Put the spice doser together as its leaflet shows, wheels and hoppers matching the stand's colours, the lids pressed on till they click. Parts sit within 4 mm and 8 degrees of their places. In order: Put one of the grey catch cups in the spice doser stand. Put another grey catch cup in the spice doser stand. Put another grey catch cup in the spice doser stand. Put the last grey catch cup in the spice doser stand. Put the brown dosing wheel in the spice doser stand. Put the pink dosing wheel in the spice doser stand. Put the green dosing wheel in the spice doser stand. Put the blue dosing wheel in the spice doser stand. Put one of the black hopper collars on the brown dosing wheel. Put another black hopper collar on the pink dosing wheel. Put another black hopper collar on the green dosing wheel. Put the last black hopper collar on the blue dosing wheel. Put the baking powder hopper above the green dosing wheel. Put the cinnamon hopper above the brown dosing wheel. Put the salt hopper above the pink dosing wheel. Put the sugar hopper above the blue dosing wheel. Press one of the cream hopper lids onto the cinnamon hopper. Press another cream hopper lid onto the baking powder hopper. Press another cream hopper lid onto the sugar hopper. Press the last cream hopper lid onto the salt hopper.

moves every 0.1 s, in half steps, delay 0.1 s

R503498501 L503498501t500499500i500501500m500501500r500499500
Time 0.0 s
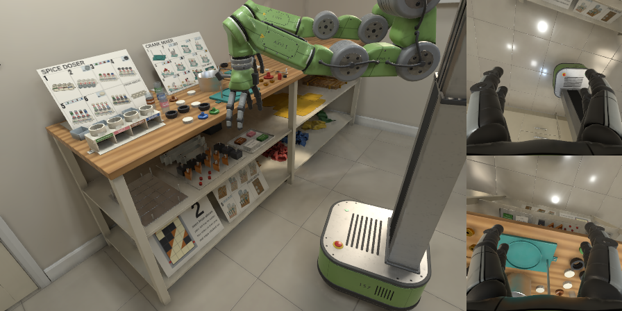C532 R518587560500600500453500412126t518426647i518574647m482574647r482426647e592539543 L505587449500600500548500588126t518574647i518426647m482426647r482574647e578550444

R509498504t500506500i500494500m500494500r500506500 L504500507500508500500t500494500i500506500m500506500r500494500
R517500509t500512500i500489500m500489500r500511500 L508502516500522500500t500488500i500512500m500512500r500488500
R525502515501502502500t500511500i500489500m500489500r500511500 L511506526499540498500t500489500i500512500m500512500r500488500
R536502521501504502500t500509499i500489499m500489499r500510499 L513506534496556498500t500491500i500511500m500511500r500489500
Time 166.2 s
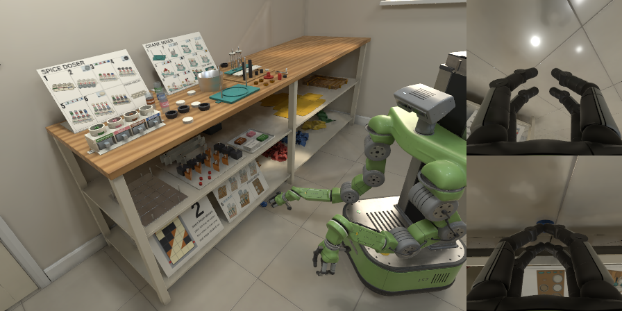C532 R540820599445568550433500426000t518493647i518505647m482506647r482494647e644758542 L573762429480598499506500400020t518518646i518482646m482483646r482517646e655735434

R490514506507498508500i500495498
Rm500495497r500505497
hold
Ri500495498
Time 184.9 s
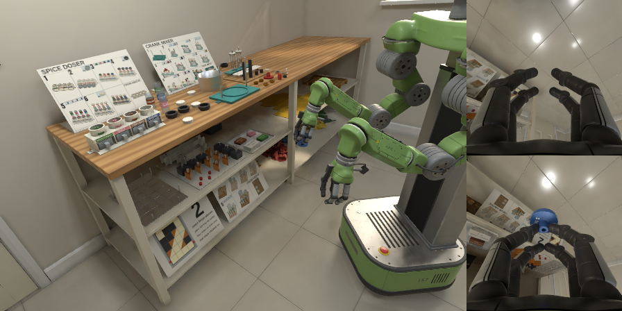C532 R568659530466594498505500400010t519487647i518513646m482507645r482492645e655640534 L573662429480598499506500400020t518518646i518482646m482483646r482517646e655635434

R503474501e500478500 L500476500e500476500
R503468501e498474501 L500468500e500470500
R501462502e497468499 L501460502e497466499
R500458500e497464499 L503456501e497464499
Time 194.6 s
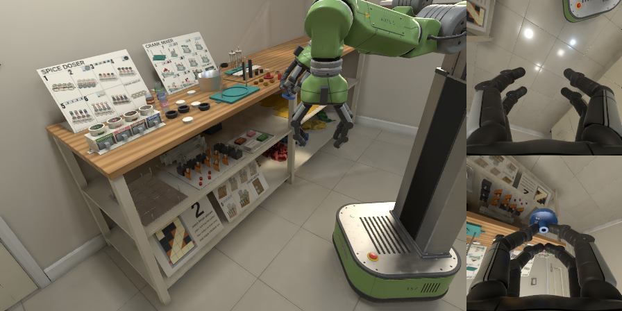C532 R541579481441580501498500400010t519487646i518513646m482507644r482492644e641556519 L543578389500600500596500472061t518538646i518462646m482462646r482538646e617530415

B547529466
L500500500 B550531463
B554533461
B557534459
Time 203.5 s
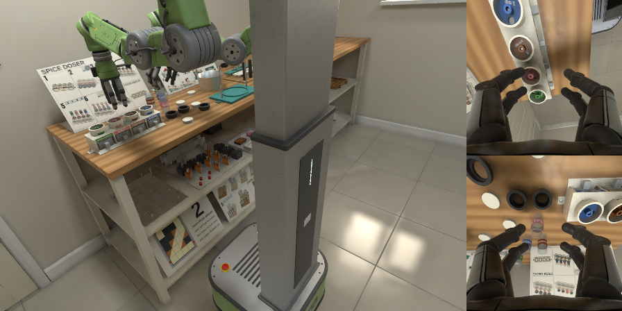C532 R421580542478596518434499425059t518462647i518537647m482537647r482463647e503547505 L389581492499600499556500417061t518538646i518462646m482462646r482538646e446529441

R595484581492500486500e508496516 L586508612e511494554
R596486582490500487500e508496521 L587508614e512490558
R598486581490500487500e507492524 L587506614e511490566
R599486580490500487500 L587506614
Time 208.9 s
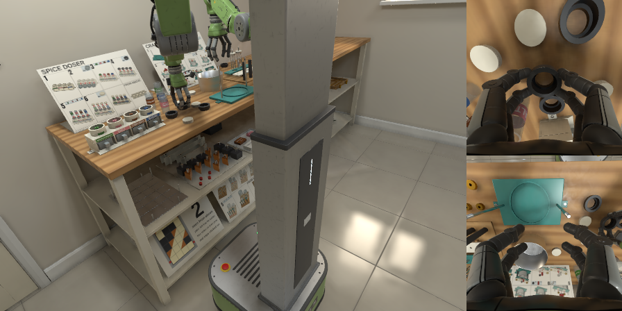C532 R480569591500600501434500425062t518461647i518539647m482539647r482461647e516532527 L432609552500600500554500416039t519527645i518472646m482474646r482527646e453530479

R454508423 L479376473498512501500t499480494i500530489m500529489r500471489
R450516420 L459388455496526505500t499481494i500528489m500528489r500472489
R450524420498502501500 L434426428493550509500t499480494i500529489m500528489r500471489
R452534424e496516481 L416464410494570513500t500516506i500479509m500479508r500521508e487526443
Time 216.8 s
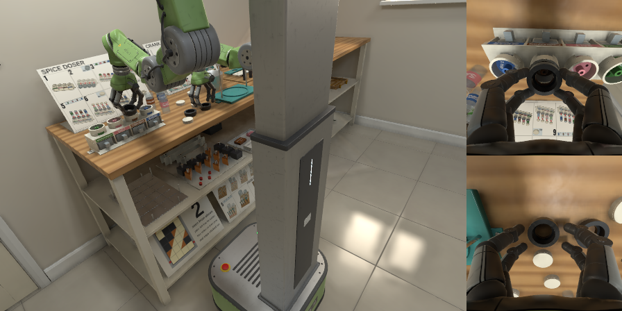C532 R458613555500600500434500425062t518461647i518539647m482539647r482461647e518554506 L388593507481597517433499426044t519530646i518470646m482477645r482523645e451545440

L506502494491500489500i502536486m502525490r502475490
R502502499 L500506500482500481500i502536486m502525490r502475490
L494510506476500475500i502536485m502525490r502475490
L494510506476500472500i502536486m502525490r502475491
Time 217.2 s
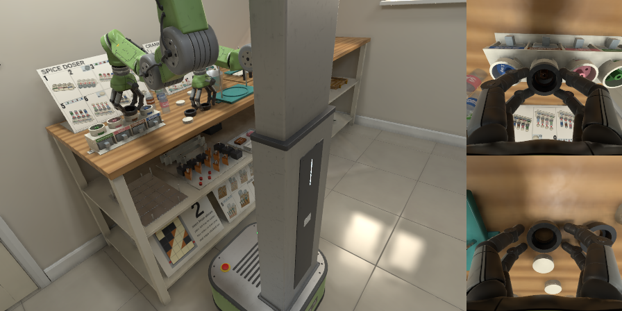C532 R459616555500600500434500425062t518461647i518539647m482539647r482461647e519555506 L389594506487598511433500426044t519530646i518470646m482477645r482523645e448543443

L495508503484500481500i502536486m502525490r502475491
L497506502t498475491i502536485m502525490r502475490
Li502536485m502525490r502475490
L501504497i502536486m502525490r502475490
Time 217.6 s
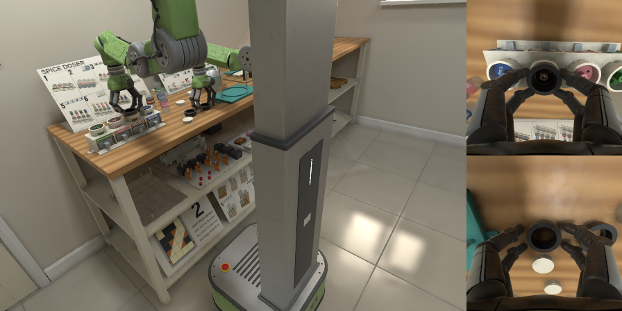C532 R458616555500600500434500425062t518461647i518539647m482539647r482461647e519555506 L387596507500600500433500426044t519530646i518470646m482477645r482523645e440537451

L501504497i502536486m502526490r502474490
Li502537485m502527489r502474490
Lt499474491i502537485m502527489r502474490
Li502537485m502527489r502474490
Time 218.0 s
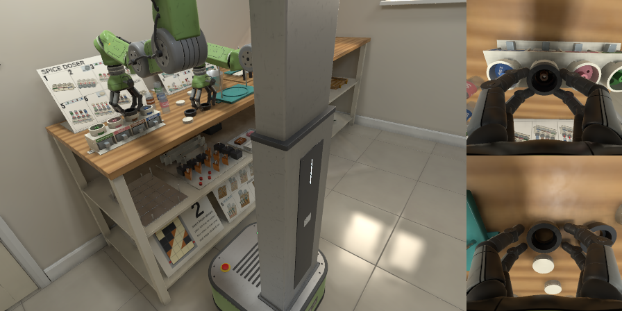C532 R459616555500600500434500425062t518461647i518539647m482539647r482461647e519555506 L388596507500600500433500426044t519530646i518470646m482477645r482523645e440537451

Rt500506500i500494500m500494500r500506500 Lt499487497i501520495m501514496r501486496
Rt500511500i500489500m500489500r500511500 Lt499500500i500501500m500501500r500499500
Rt500504499i500494499m500493499r500506499 Lt500501500i500499500m500499500r500501500
Rt500515496i500478494m500478494r500522494 Lt500501500i500499500m500499500r500501500
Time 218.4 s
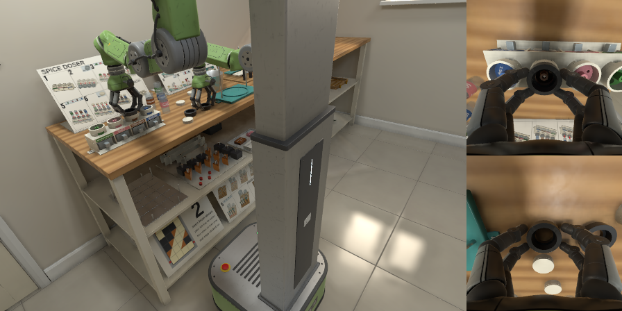C532 R459616555500600500434500425048t518468647i518533647m482532647r482468647e519555506 L387596507500600500433500426047t519532646i518468646m482476646r482524646e440537451

Rt500501500i500496500m500496500r500503500 Lt500501500i500499500m500498500r500502500
Rt500508499i500489498m500489498r500512498 Lt500502500i500498500m500498500r500502500
Rt500520494i500472490m500473490r500529490 Lt500504500i500497500m500496500r500504500
Rt500532487i500456479m500457479r500544478 Li500497500
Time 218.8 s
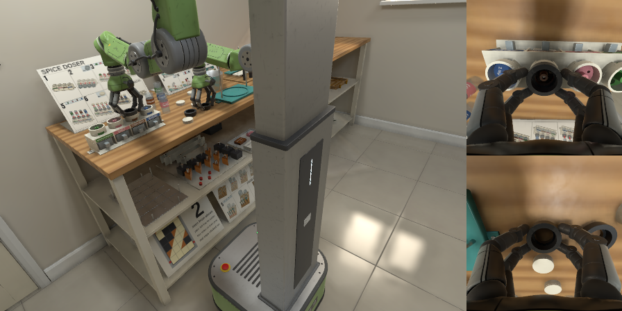C532 R458616555500600500434500425043t518470646i518529646m482528646r482471646e519555506 L387597507500600500433500426052t519534646i518466646m482474646r482526646e440538451

Rt500530487i500457479r500543479 Lt500501500i500499500m500494500r500506500
Rt499527489i500460482m500462483r500539482 Lt500499500m500494500r500506500
R502488499t499524491i500463484m500465485r500536485 L502488499m500495501r500505501
R502468499t499523492i500465486m500467486r500534486 L502468499
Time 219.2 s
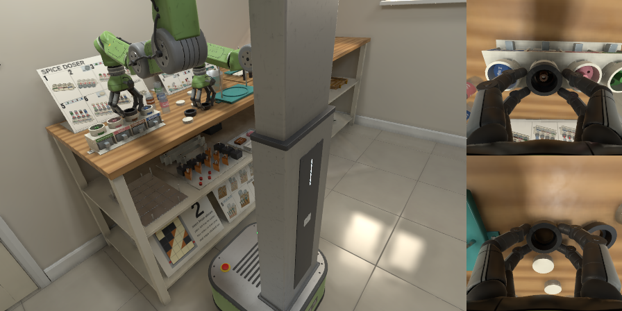C532 R458616555500600500434500425040t520473645i518528646m482526646r482473646e519555506 L387597507500600500433500426055t519536646i518464646m482468646r482533646e440538451

R502442499t499522492i500466486m500468487r500533487 L516450507500502500500m500498501r500502501e501492506
R504420502m500469487e495484503 L540442520500506500500e511490510
R507400508t499521493i500467487m500469488r500532487 L569452538500514500500
R512388516500500500500 L594474551500522500500
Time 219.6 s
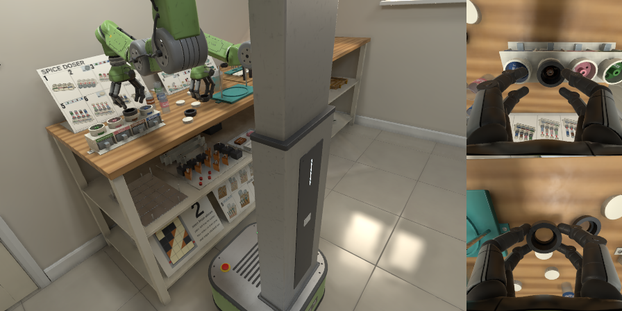C532 R459603555499600500434500425040t520472645i518528646m482526646r482472646e519552506 L392587510499600500431500428055t519535646i518465646m482465647r482535647e442536451

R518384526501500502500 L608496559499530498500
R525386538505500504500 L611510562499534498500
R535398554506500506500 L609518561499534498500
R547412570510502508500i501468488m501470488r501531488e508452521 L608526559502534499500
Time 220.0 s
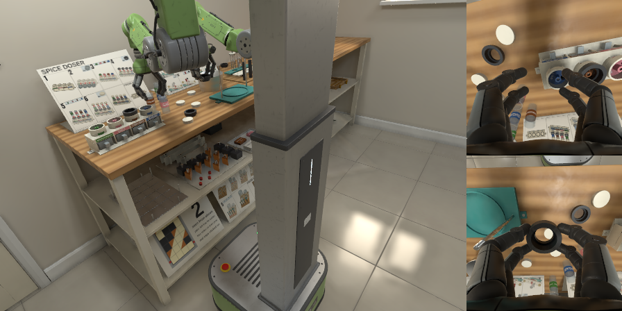C532 R463580562496600503434500425040t520472646i518528646m482526646r482472646e518544509 L414587522499600499417499444055t519535646i518465646m482465647r482535647e449535455

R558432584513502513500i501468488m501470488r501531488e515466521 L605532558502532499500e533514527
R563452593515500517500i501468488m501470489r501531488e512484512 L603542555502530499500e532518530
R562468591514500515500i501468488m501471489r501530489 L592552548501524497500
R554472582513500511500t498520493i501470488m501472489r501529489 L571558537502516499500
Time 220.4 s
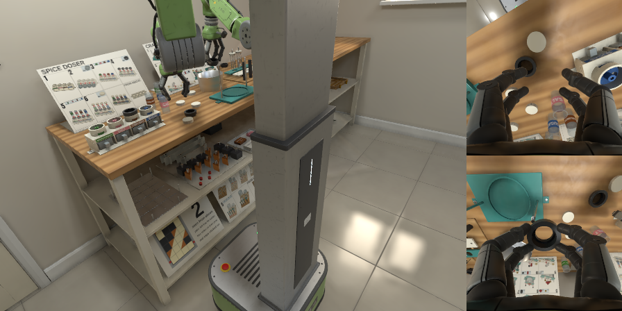C532 R474568580486598511434499425039t520473646i518528646m482526646r482473645e521537513 L435594534499600499407499463055t519535646i518465646m482465647r482535647e456538460

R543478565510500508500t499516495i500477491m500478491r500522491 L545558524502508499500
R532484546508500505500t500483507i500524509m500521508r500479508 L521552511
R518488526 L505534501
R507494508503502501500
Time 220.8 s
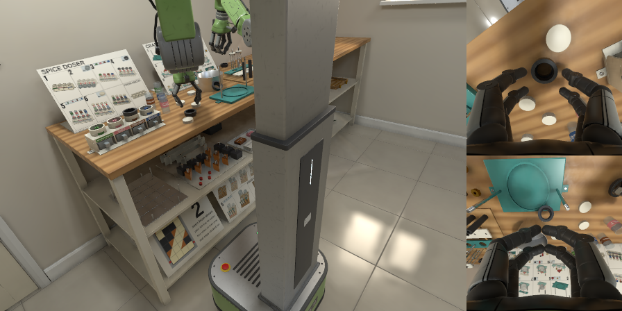C532 R482564593481597516434499425012t518483644i518511642m482512643r482488643e523536519 L443606540500600499405500468055t519535646i518465646m482465647r482535647e460541464

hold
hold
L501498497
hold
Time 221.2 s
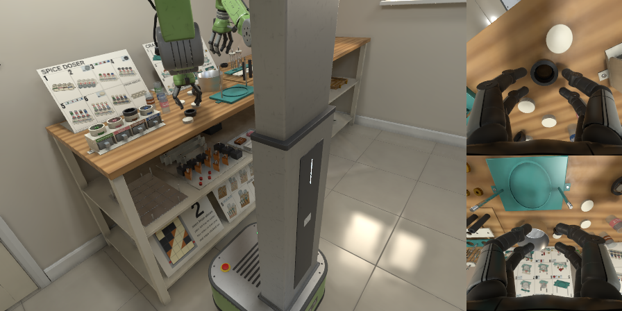C532 R482564593481597517433500426037t519473647i518527646m482526647r482474647e523536519 L443606539500600500405500468055t519535646i518465646m482465647r482535647e460542464

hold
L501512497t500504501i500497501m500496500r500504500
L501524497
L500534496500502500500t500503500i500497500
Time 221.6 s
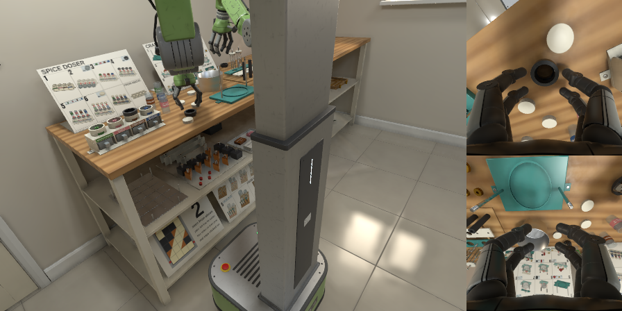C532 R482564594481597517433500426038t519473647i518527646m482527647r482474647e523536519 L443608539500600500405500468058t519537647i518463647m482463647r482537647e460542464

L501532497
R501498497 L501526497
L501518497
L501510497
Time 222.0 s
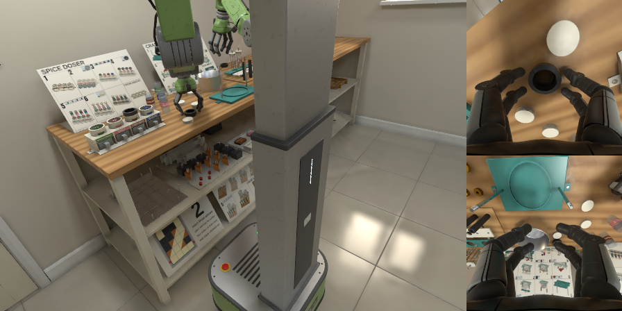C532 R482564594481597517433500426038t519473647i518527646m482527647r482474647e523536519 L443614539500600500405500469061t519539646i518461646m482461647r482539647e460544464

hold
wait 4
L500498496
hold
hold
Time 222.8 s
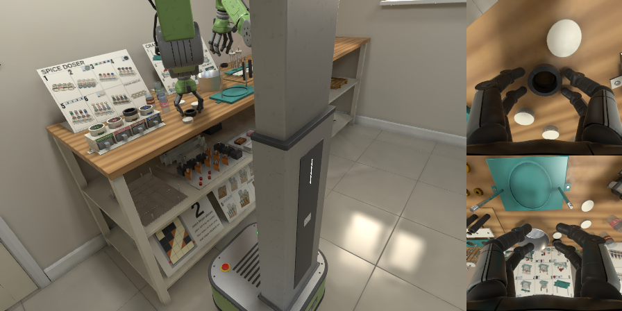C532 R482564594481597517433500426038t519473647i518527646m482527647r482474647e523536520 L443615539500600500405500469062t519539646i518461646m482461647r482539647e460544464

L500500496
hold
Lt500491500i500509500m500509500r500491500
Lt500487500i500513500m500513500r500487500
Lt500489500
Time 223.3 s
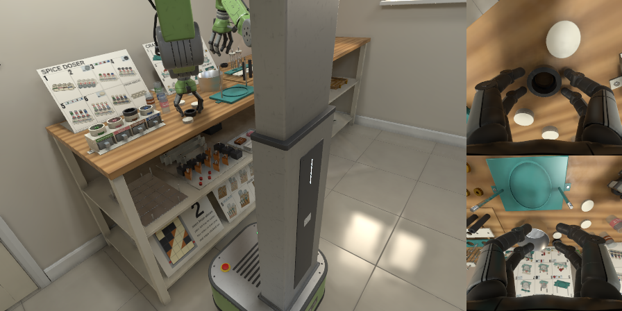C532 R482564594481597517433500426038t519473647i518527646m482527647r482474647e523536520 L443615539500600500405500469059t519537647i518462646m482462647r482538647e460544464

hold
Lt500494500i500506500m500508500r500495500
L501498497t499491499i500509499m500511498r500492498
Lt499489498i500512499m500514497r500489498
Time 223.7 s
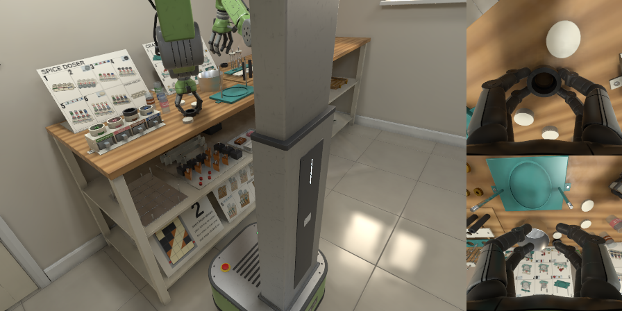C532 R482564594481597517433500426038t519473647i518527646m482527647r482474647e523536520 L443615539500600500405500469043t519529647i518470647m482470647r482529647e460544464

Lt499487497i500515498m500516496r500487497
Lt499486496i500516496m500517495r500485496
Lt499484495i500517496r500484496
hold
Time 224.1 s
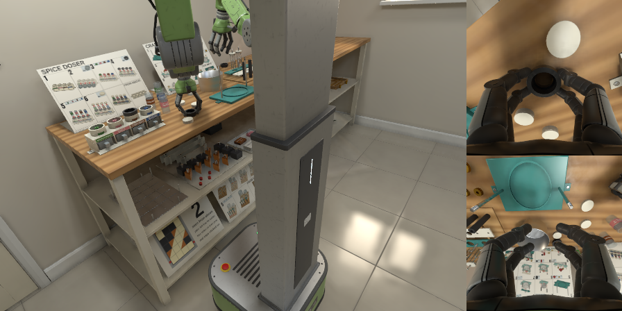C532 R482564594481597517433500426038t519473647i518527646m482527647r482474647e523536520 L443615539500600500405500469040t518528647i518472648m482471647r482528647e460544464

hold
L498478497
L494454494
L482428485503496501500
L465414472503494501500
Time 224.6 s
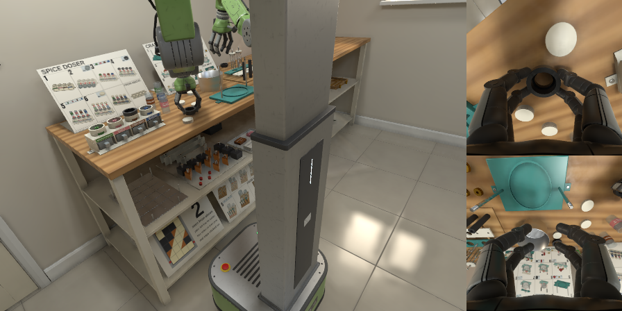C532 R482564594481597517433500426038t519473647i518527646m482527647r482474647e523536520 L442611539500600500405500469040t518527647i518471648m482470647r482527647e460543463

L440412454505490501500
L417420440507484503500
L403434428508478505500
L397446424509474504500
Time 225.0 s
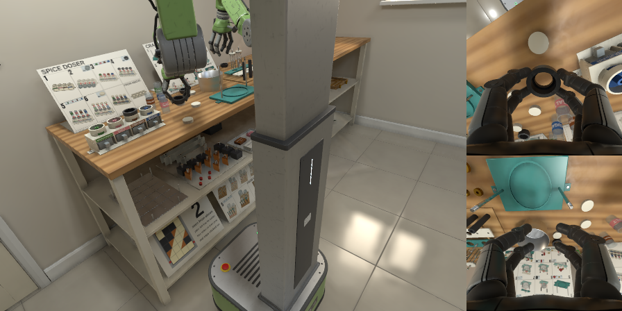C532 R482564594481597517433500426038t519473647i518527646m482527647r482474647e523536520 L432595531499600504407500462040t518527647i518471648m482470647r482527647e457540455

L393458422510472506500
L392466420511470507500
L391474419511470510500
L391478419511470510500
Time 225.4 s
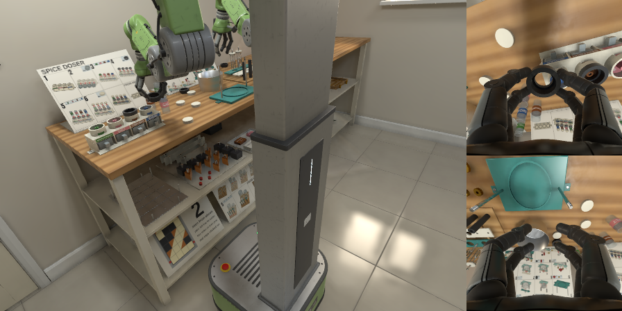C532 R482564594481597517433500426038t519473647i518527646m482527647r482474647e523536520 L410585516494599512416501445040t518527647i518471648m482470647r482527647e454540445

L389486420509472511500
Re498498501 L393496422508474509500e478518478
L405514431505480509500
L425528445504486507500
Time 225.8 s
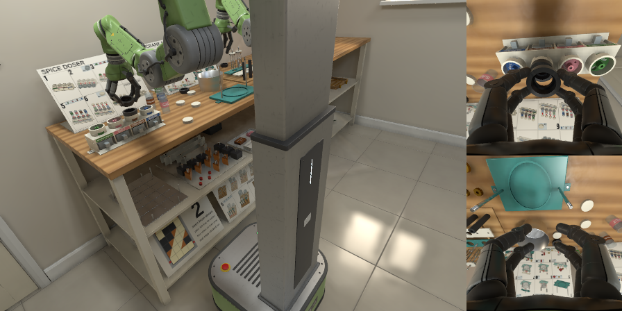C532 R482564594481597517433500426038t519473647i518527646m482527647r482474647e523536520 L388583500485597516428501430040t518527647i518471648m482470647r482527647e450542438

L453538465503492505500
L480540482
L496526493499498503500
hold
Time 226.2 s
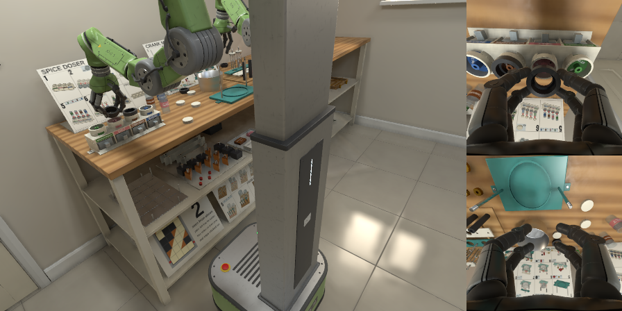C532 R482564593481597517433500426038t519473647i518527646m482527647r482474647e523536519 L376590492481597518433501426040t518527647i518471648m482470647r482527647e448546435

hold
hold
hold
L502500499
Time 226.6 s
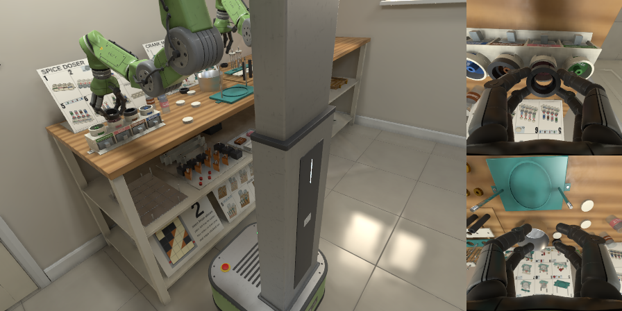C532 R482564593481597517433500426038t519473647i518527646m482527647r482474647e523536519 L376591492480597517434500425040t518527647i518471648m482470647r482527647e448547435

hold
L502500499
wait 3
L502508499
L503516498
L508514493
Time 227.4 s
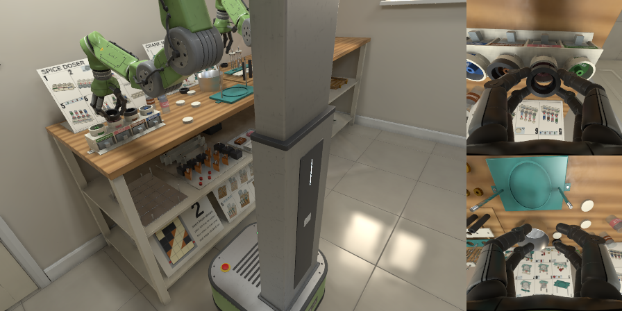C532 R482564593481597517433500426038t519473647i518527646m482527647r482474647e523536519 L377592493481597517434500425040t518527647i518471648m482470647r482527647e448547435

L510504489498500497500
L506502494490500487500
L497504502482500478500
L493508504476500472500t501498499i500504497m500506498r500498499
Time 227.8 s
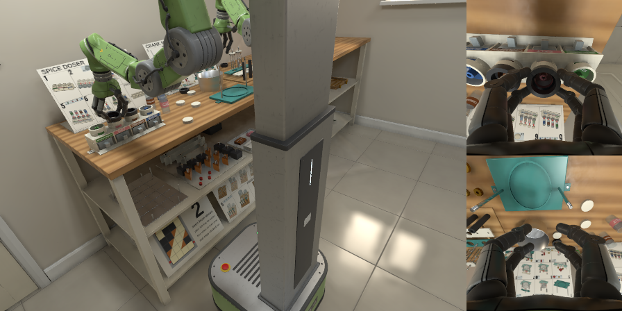C532 R482564593481597517433500426038t519473647i518527646m482527647r482474647e523536519 L377594492486598513434500425040t518527647i518471648m482470647r482527647e448547436

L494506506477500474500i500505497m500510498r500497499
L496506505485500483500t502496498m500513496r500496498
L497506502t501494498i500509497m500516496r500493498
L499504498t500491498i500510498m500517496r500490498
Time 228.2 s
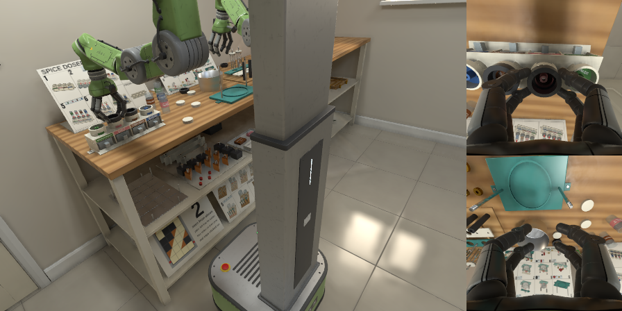C532 R482564594481597517433500426038t519473647i518527646m482527647r482474647e523536519 L376596493501600500434501425041t520529647i518472646m482472646r482529647e437540444

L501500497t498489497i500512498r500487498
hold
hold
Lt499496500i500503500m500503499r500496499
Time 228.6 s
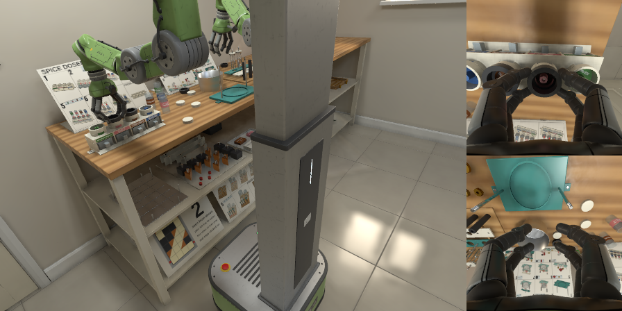C532 R482564593481597517433500426038t519473647i518527646m482527647r482474647e523536519 L376596493500600500434501425040t519528646i518472646m482472647r482528647e437540445

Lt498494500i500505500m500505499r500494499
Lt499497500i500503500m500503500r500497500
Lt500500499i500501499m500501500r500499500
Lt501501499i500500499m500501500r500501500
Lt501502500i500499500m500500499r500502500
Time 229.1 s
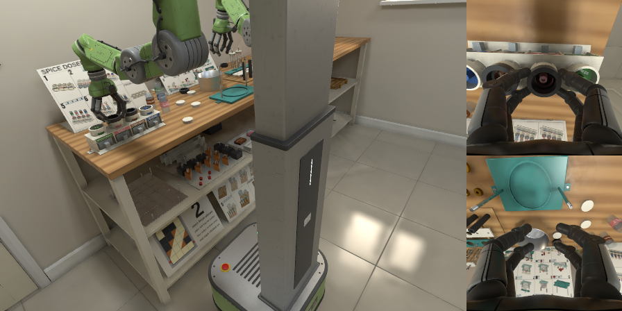C532 R482564593481597517433500426038t519473647i518527646m482527647r482474647e523536519 L376596493500600500434501425043t519529647i518470647m482470647r482529647e436539445

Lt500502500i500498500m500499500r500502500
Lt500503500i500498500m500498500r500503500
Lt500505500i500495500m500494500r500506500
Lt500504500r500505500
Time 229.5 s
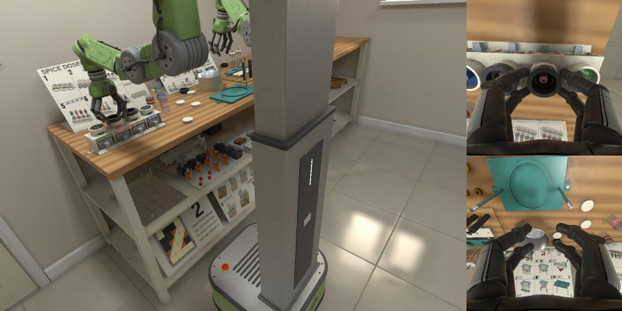C532 R482564594481597517433500426038t519473647i518527646m482527647r482474647e523536519 L376596493501600500434501425048t519532647i518468647m482469647r482532647e436540445

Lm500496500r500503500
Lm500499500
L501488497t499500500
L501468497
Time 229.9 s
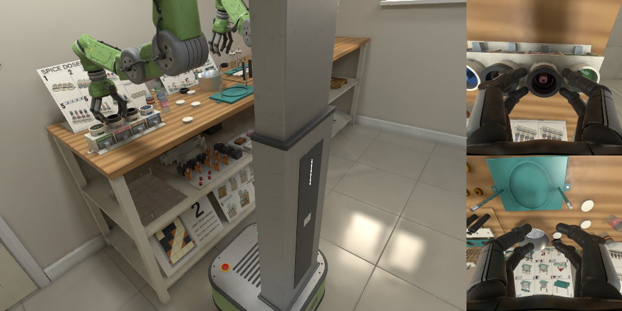C532 R482564593481597517433500426038t519473647i518527646m482527647r482474647e523536519 L376596493501600500434501425054t519535647i518465647m482464647r482535647e437540445

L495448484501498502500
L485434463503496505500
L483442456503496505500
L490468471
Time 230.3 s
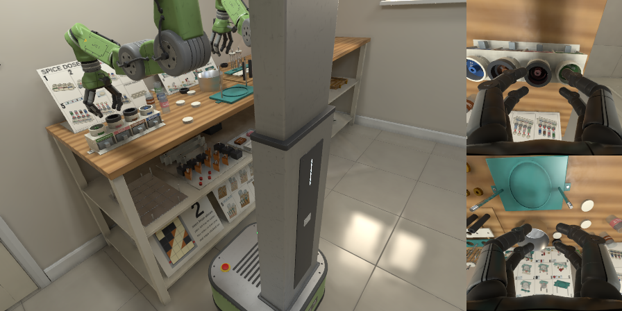C532 R482564594481597517433500426038t519473647i518527646m482527647r482474647e523536519 L374585488498600502435500424055t518535647i518465647m482465647r482535647e437537443

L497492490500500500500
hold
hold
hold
